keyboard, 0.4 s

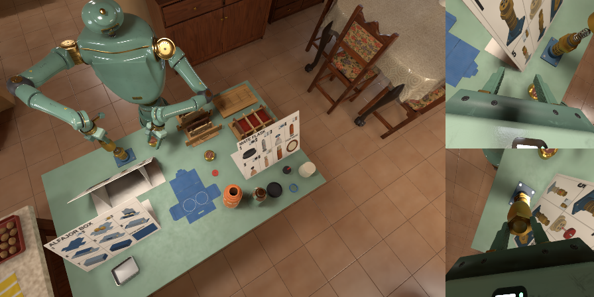R -614 1036 489, 0 100 1, 96 0 -30, 42. L -376 1115 507, -36 84 -41, -76 -1 65, 62. Base. Camera 1303, 2 92 40, 100 -2 0

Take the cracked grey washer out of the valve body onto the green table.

R> a85 r11 s23 e6 x10 L> a94 r8 s5 e8
